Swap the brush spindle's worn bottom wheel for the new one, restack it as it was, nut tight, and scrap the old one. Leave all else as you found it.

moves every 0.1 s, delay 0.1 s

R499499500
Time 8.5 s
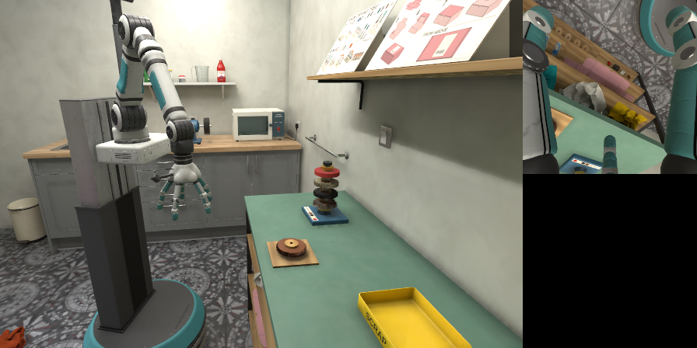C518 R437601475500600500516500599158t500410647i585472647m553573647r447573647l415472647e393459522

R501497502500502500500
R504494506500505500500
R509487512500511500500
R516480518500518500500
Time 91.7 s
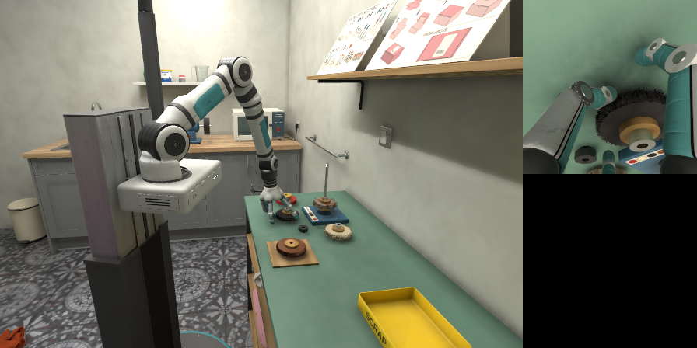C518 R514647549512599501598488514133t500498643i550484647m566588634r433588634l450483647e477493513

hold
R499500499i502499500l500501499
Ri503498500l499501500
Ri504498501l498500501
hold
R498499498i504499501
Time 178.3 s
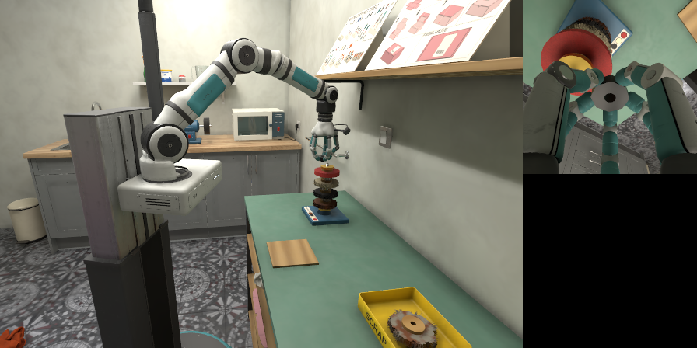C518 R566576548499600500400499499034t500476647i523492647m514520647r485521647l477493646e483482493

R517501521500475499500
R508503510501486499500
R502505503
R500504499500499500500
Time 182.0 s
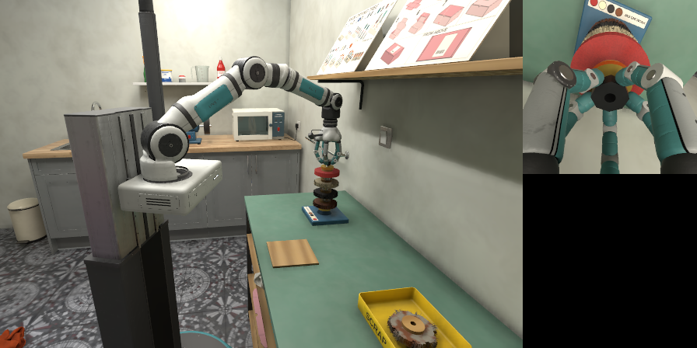C518 R572583556500600500542500591034t500476647i523492647m514520647r484521647l477493646e490494500

R498499500500553500500
R498499500500552500500
R498499500501552500500
R499499500501552500500
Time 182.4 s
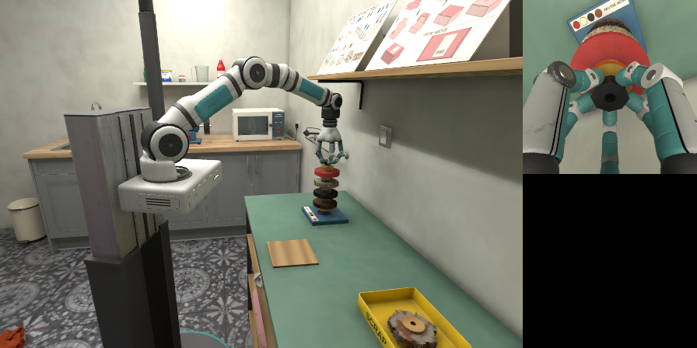C518 R572583556500600500596500527034t500476647i523492647m514521647r484521647l477493646e490494500

R499499500500553500500
R499499500500553500500
R499499499500552500500
R499499499500552499500
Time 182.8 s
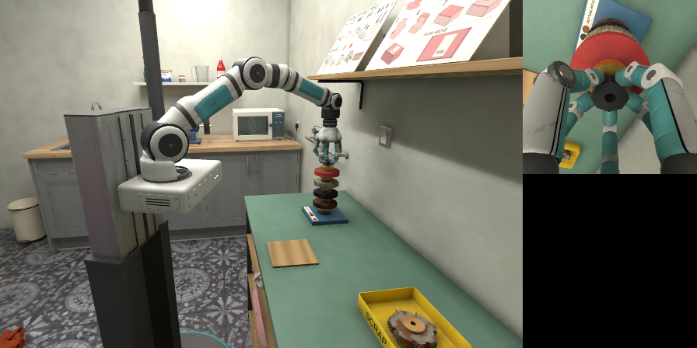C518 R572583556500600500588500452034t500476647i523493647m514521647r484521647l477493646e490494500

R499499499500553499500
R499499499501554500500
R499499499501555500500
R499499499500555500500
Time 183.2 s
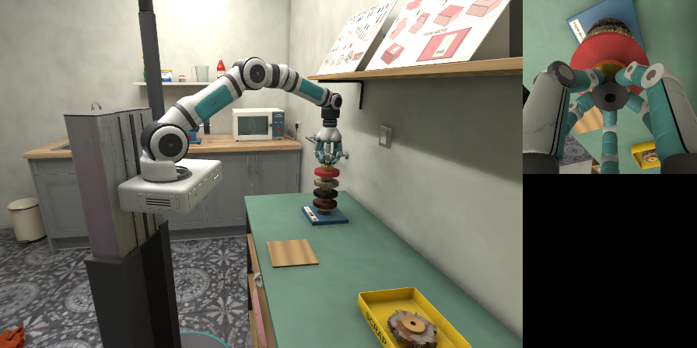C518 R572583556500600500529500404034t500476647i523492647m514521647r484521647l477493646e490495500

R499499499500555500500
R499499499500555500500i472514481
R499499499500546499500
R499499499500526499500
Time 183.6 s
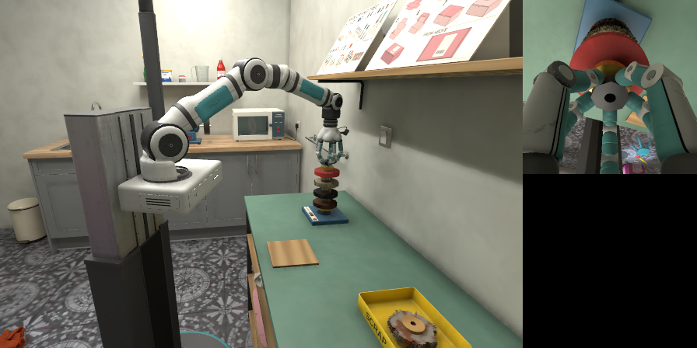C518 R573583556500600499451499413034t500476647i523493647m514521647r485521647l477493646e491495500

hold
hold
R498499499500499500500t500520489i475511484m485475484r515475484l526507484
R498499499500498500500t500509497i489505495m494489495r507489495l512503495
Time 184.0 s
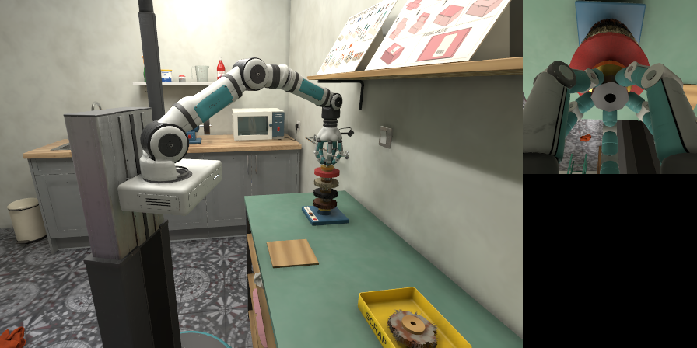C518 R573583556500600499433500426034t500476647i523493647m514521647r484521647l477493646e490495500

R498499499500497500500t500499500i500500501m500500501r500500501l500501500
R498499499500497500500i501500500m501500500r500501500l499500500
R498500499500496500500t500500499m500500499
R498500499500491500500t500500499i500500499m500500499r500500499l500500499
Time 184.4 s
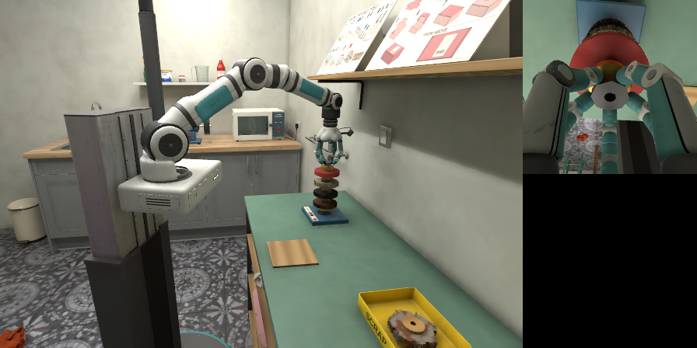C518 R573583556500600499435500424038t500473648i525492648m515522648r483523648l475492647e490495500

R498500499500474500500t500499499i501500499m501501499r499501499l498500499
R498499499500457500500t500495499i506498499m504505499r497505499l495499499
R498499499500449500500t500495500i507498499m505504499r497504500l494498500
R499498499500447500500i505498499r499502500l496499500
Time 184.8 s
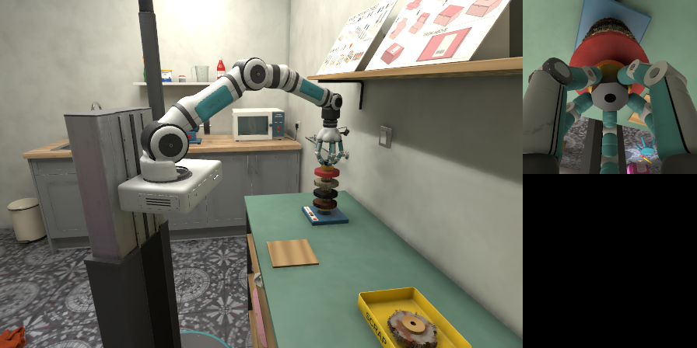C518 R572584556500600499466499406042t500472646i527492647m516524647r483524647l473492646e490495500

R499498498500447500500t500499500i501499500m501500500l499499500
R499499498500447500500
R499499499500447500500
R498499499500447500500
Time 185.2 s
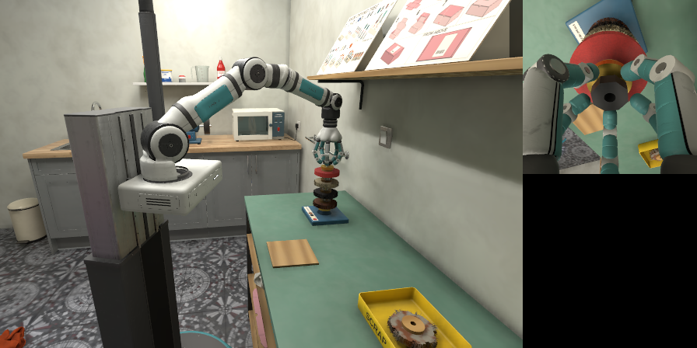C518 R572584556501600499541499409048t500468646i531490646m519526646r481526647l470490646e490495500

R498498499500447500500
R499498499500447500500
R499498499500447500500
R499499499500447500500
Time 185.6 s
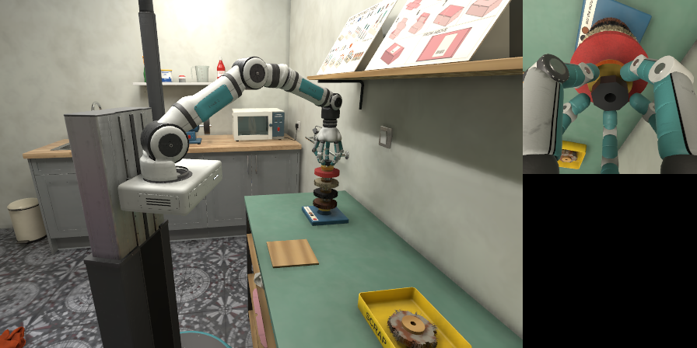C518 R572583556501600500593499465048t500468646i530490646m519526646r481526647l470490646e490494500

R498499499500447500500
R498499499500446500500
R499498499500446500500
R499498499500447500500
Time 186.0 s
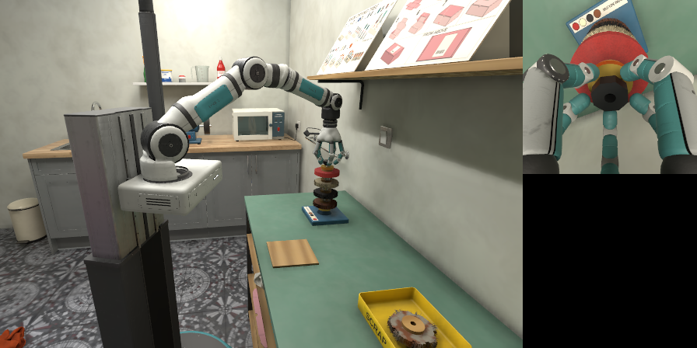C518 R572584556500600500591499541048t500468646i530490646m519526646r481526647l470490646e490494500

R499499499500447500500
R498499499500447500500
R498499499500447500500
R498499499499447499500
